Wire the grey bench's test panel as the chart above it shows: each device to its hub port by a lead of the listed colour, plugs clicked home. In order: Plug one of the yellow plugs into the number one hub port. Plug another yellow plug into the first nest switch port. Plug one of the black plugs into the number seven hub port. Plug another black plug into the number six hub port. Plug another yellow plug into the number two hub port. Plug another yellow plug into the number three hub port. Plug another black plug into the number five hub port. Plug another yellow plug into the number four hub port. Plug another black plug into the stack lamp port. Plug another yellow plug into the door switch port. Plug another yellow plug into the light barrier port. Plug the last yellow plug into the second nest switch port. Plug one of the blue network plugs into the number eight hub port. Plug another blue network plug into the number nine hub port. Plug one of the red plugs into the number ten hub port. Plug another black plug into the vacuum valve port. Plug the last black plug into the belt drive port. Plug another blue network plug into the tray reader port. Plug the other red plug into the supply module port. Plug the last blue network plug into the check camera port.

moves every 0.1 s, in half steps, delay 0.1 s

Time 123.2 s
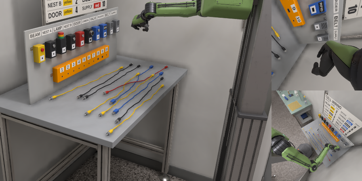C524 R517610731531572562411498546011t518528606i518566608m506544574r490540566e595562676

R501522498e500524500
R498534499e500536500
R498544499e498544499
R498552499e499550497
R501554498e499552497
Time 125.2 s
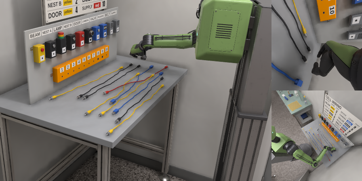C524 R517658731531572562411498546011t518528606i518566608m506544574r490540566e595609676

R501520498e501524503
Re499510502
hold
hold
hold
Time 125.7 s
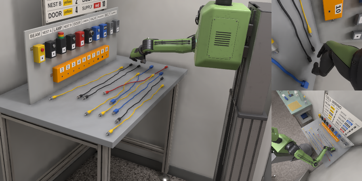C524 R517660731531572562411498546011t518528606i518566608m506544574r490540566e595612676

hold
R499512502498502499500t500502500i500498500
R499524502496504499500t500506498i501494498m500500498r500500498
R497534501494502498500t500502499i500498499m500500499r500501500
R498538499494500498500t500507498i501494498m500500498r500500498
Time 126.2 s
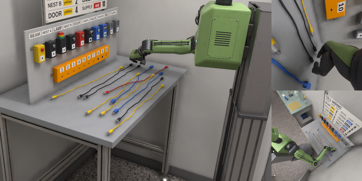C524 R517664731533573560412500548006t518532605i518562606m506544573r490540565e593615674

R500534500494500498500t500498501i500502501m500500501r500500501
R500526500
R500514500t500496502r500500502
Ri499502502
R502508501500500500500t500503501i500497502
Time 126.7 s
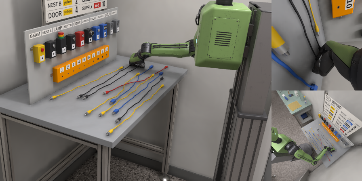C524 R516669731533575558412502548007t517531606i518562606m506544574r490540566e591617672

R502508501t500504501
Ri500496501
Rt501503500i501496501
Rt501501498i500497499r500500499
Rt502509495i502491495m500500498r500500497
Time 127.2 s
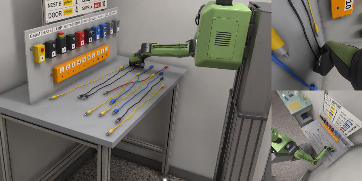C524 R516669731532575558412501547003t517534606i518560608m506544574r490540566e591617672

Rt502515491i503485491m500500497
Rt502517491i503484491m500500497r500500497
Rt502517490i503483491m500500497r500500497
Rm500500497
Rm500500497r500500497
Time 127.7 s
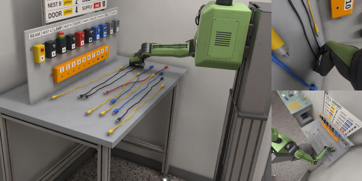C524 R516669731532575558412501547002t517535606i519560607m506544569r490540561e591617672

Rm500500497r500501497
hold
Rm500500497r500501497
hold
R504498501502500501500
R505484504504500501500m500501498r500501499
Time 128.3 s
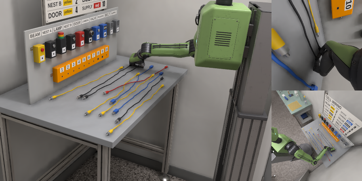C524 R516669731532575558412501547002t517535606i518560607m506544565r490542557e592617673

R510466514507500505500
R514456526510500508500t502514492i503486492m500501498r500501499
R525466548512496507500t502510494i502490494m500501498r500501499
R535486566511494504500t502507496i502492496
R532514559506494500500t501507496
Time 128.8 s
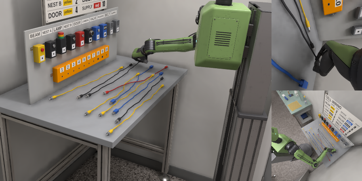C524 R521661740528571565411493545003t518535606i518559608m506545562r490543555e598607679

R520534537499496497500m500500501
R507538515497498497500t501509495i501491495
R502528505497498497500t501508496i501492496
R500516500
hold
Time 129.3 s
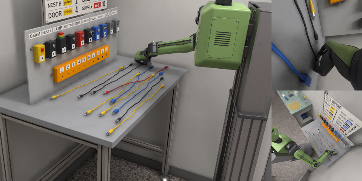C524 R524668745527571564410496543003t517535606i519559608m506545563r490543555e597610678

Rt501509495i501490494
Rt502511494i502489493
Rt502510495i502490494
Rt501504498i501496498
Rt500499500i500501500
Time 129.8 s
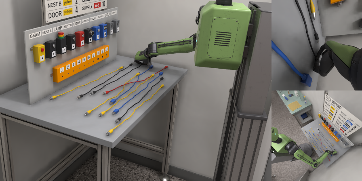C524 R524668745527572564410496543003t517534606i520559607m506545563r490543555e597610678

Rt500498501i499502501
Rt500497501i499503501
hold
hold
R500488500503500499500
R500472500504502500500i500502501
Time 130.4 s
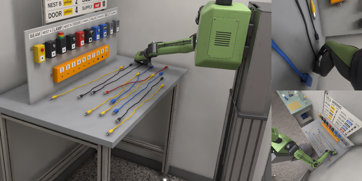C524 R524669745527572564410496543006t517532606i519561607m506545563r490543555e597610678

R492452497508502503500m500499503r500499503
R480444490507502505500m500499506r500499505
R455458477503502503500i499500500r500499505
R430482465496502500500t500497500i499503500m500500506r500499505
R423502461491500497500m500500505r500499505
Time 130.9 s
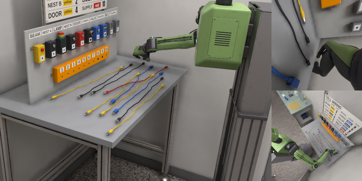C524 R515658741527571566411493544008t517531606i518563608m506544569r490542561e593610678

R433508467491498495500m500499505r500499504
R454510474492498493500m500500502r500499503
R470506483496498494500m500500502r500499502
R485504490497498497500m500500501
hold
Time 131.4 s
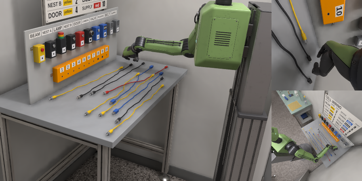C524 R504660736530573562410500543011t517529606i518566608m506544574r490540566e581618672

hold
hold
R502510501498502499500t500501499i500498499
R503522499496502499500t501505498i501495498m500500498r500500499
R501534498494502498500t500502499i500497499m500500499r500500499
R500536500494500498500t501506498i501495498m500500498r500500498
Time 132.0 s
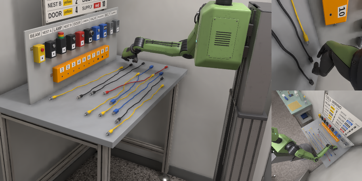C524 R504664735531574559410502544006t518532605i518562607m506543573r490540565e579619670

R500532500t500499501i500501501m500500502r500500501
R502522501m500500502
R501512498499500502500
Ri499502501
hold
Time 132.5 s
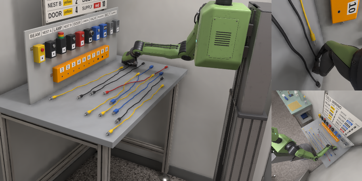C524 R504669735530576558410503544007t518531606i518562607m506543574r490540566e578620669

Rt500503500i500497501
Rt500504500
Ri500496501
R503508499499500497500t500503500i501496500
Rt500498500i500499500
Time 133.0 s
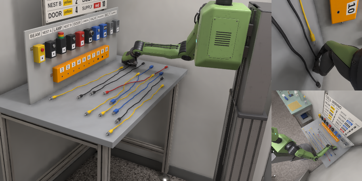C524 R504669735530576558410502544003t517534606i518561608m506543574r490540566e578620669

Rt501505497i501494497m500500498r500500498
Rt502512493i503488493m500500497r500500497
Rt502518490i503484490m500500497
Rt502516491i503484491m500500497r500500497
Rt502517491i502483491m500500497r500500497
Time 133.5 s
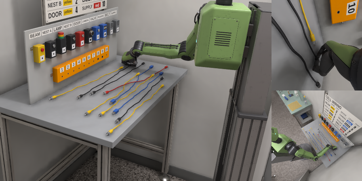C524 R504668735530576558410503544002t518535605i520560607m506543571r490540563e578620669

Rm500500497
Rt502517490m500500497r500500497
Rm500500497
R503506503
R503494503502500501500m500500497r500501498
R505480504504502501500
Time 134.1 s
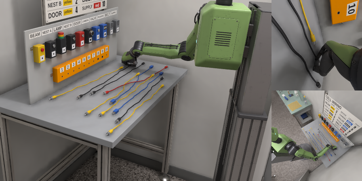C524 R504669735531576558410503544002t518535606i518559607m506543566r490540559e578620669

R508464518507502505500t502516491i504485491m500501497r500501498
R513456533511502506500t501511493i502489493r500501498
R525464558513500505500t500507496i501492496m500501498
R534480581513500505500m500501499r500501499
R540498594511500504500r500501499
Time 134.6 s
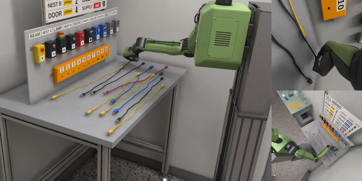C524 R508661744528572564410496544002t518535606i518559608m506545562r490542556e583614675

R540508589509498503500
R528522564504498500500t501509495i502491495
R515532533501498498500t501511494i502489494
R507534511497498497500t502513492i503487492
R503528503t501512493i502488493
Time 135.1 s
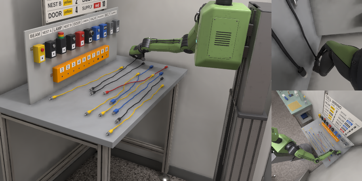C524 R515666760527569567410494543003t518535606i518559608m506545562r490543555e580613675

R500514500498500499500t501508496i501492496
Rt501507497
R501502498
hold
Rt501508496i501492495
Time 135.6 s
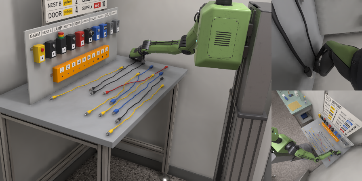C524 R515668760527570566410495543003t518535606i518559608m506545562r490543555e579614675

Rt501505498i501495498
Rt500501500i500499500
Rt500498500i500501500
Rt500497500i500503500
hold
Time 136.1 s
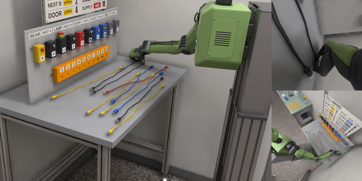C524 R515668760527570566410495543004t517534606i518560608m506545562r490543555e579614675

hold
R500494500
R499480502502500501500t501499501
R500462500506502502500i500501500m500499502r500499502
R503446497508502503500m500498507r500499505
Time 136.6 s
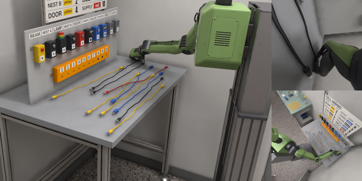C524 R515665760527569567410494543007t518531606i518562608m506545562r490543555e581613676

R508442484508500501500m500499508r500499506
R518450464509498499500m500499507r500499505
R526466441505494498500t499493500i499507500m500500505r500499505
R536478420503490497500t498485501i497515499m500500504r500499505
R542490405500490496500t497484508i497522512
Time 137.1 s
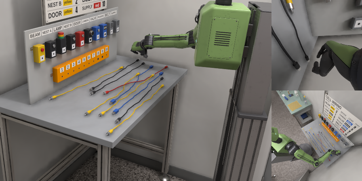C524 R520654750525565572409492539017t517525607i517570608m506543573r490541564e597602682

R546502393496488492500t498482515i498525517
R547516391493488491500t500475516i499525514
R548526392490488488500t502474509i501516505
R546532404490492488500t501483501i501509499e480422520
R542532420489492490500t499492498e469438514
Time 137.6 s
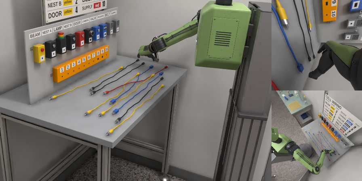C524 R530655725523567571405500530066t517493624i515602625m506543574r490541566e601576690

R533530440488494491500i500503499e469456510
R526522458491496495500e473468505
R520516475495500496500e480482503
R510510489
R504506495498500499500
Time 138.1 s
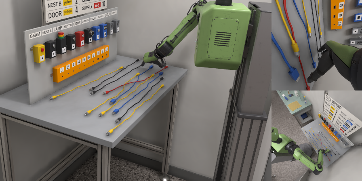C524 R536660713524570567404507527072t515488623i515606624m506543574r490541566e594569692

R503502499
hold
hold
hold
hold
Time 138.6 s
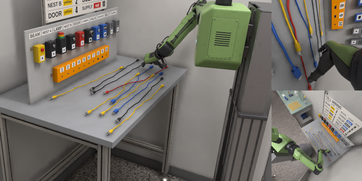C524 R536661713524570567404507527072t515488623i515606624m506543574r490541566e595569692

R500498500
R500488500e500488500
R500472500e500472500
R500456500e500458500
R501444498e500454500
R501438498e500452500
R500442500e500454500
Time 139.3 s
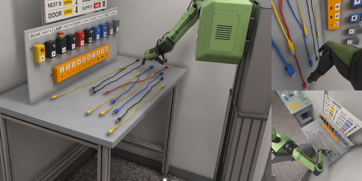C524 R536651713524570567404507527072t515488623i515606624m506543574r490541566e595559692

R501448503e500452500
R501448503e500454500
R502448501e498452499
R502454501e497452501
R502468501e498458499
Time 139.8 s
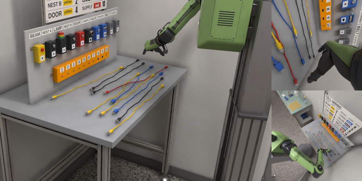C524 R536637713524570567404507527072t515488623i515606624m506543574r490541566e595546692

Re500478500
hold
hold
hold
hold
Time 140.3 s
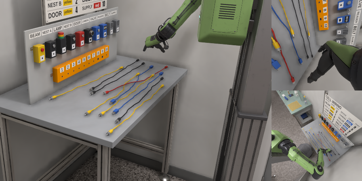C524 R536636713524570567404507527072t515488623i515606624m506543574r490541566e595544692

R501498498
hold
hold
B500500504
B500500512
B500500522
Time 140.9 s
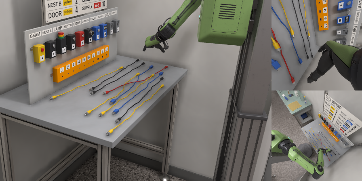C524 R534636712523570567404507525072t515488623i515606624m506543574r490541566e593544692

Re476482502 B500500531
R496500499 B500500540
B500500549
B500500556
R501500498 B500500563
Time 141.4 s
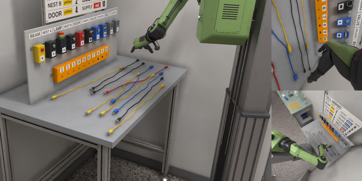C524 R512636701513571570401507511072t515488623i515606624m506543574r490541566e569540689

B500500569
R499500497 B500500575
B500500579
R499500497 B500500583
B500500585
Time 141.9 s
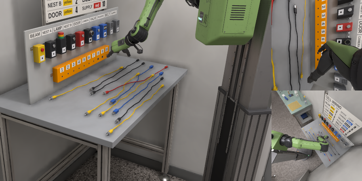C524 R475636669491570570402507481072t515488623i515606624m506543574r490541566e533538675

R501498498500498500500 B500500586
B500500586
B500500586
B500500585
B500500582
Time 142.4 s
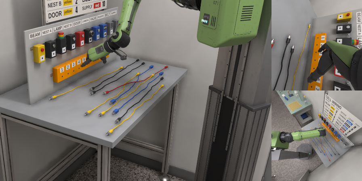C524 R449636626470570564413508452072t515488623i515606624m506543574r490541566e503539651

B500500578
B500500572
B500500567
B500500560
R502500501500500500500 B500500552
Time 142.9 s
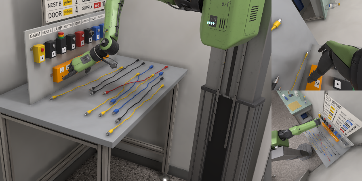C524 R439636591457570556426508433072t515488623i515606624m506543574r490541566e484539624

B500500544
R501498503 B500500536
R499498502 B500500527
B500500517
R499500502e516522525
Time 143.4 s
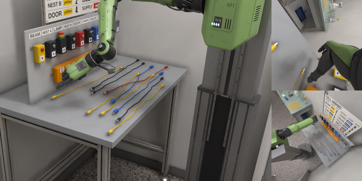C524 R436636572450570551434508425072t515488623i515606624m506543574r490541566e479541613

hold
hold
hold
hold
hold
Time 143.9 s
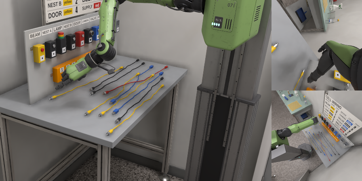C524 R436636572450570551434508425072t515488623i515606624m506543574r490541566e481544616

hold
hold
hold
hold
R500500500496504500500
R501500503491510501500
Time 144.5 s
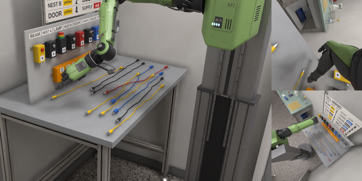C524 R436636572450571551434508425072t515488623i515606624m506543574r490541566e481544616

R502502505485516501500
R502502505480520501500e502504505
R502502507476526502500e499496497
R502502507471530502500e496494494
R501504509465536502500e497496497
